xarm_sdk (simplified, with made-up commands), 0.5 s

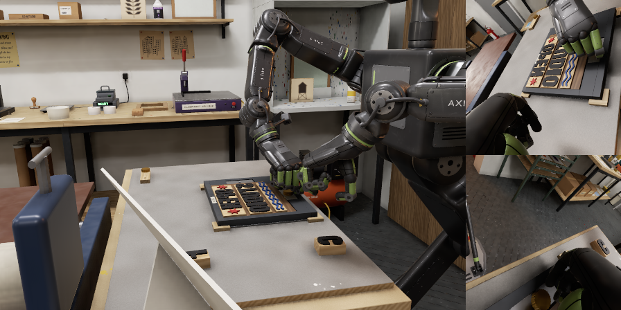R 357 8 33, 0 0 -100, -50 87 0, 20, tips 17 23 107, 17 71 107, 6 44 74, -10 40 66, -22 39 59. L 358 241 106, 0 0 -100, -71 71 0, 21, tips 16 -22 107, 17 -71 108, 6 -44 74, -10 -40 66, -21 -39 59. Base. Camera 656 906 386, -17 -95 -26, -98 18 -2
right.set_servo_cartesian([356.5, 8.0, 33.3, -180.0, 0.1, -150.2])
right.set_gripper_position(177)
right.move_thumb(16.9, 22.5, 106.6)
right.move_index(16.8, 71.1, 107.4)
right.move_middle(6.3, 43.8, 74.0)
right.move_ring(-9.8, 40.3, 66.1)
right.move_little(-21.7, 39.5, 59.3)
left.set_servo_cartesian([357.7, 240.7, 105.9, -180.0, -0.2, -135.1])
left.set_gripper_position(184)
left.move_thumb(16.3, -21.9, 106.7)
left.move_index(16.8, -71.5, 107.7)
left.move_middle(6.1, -43.8, 74.2)
left.move_ring(-10.0, -40.3, 66.0)
left.move_little(-21.0, -38.7, 59.1)
base.move(0.0, 0.0, 0.0)

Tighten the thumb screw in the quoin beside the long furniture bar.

right.set_servo_cartesian([356.5, 7.9, 29.9, -180.3, 0.1, -151.5])
right.set_gripper_position(96)
right.move_thumb(16.9, 26.9, 106.8)
right.move_index(17.8, 61.6, 106.7)
right.move_middle(6.3, 43.8, 73.0)
right.move_ring(-9.8, 40.3, 65.2)
right.move_little(-21.5, 39.5, 59.4)
left.set_servo_cartesian([358.0, 240.8, 105.8, -180.0, -0.2, -135.1])
left.set_gripper_position(189)
left.move_thumb(16.3, -21.8, 106.7)
left.move_middle(6.1, -44.0, 73.5)
left.move_ring(-10.0, -40.3, 65.3)
left.move_little(-20.7, -38.8, 59.1)
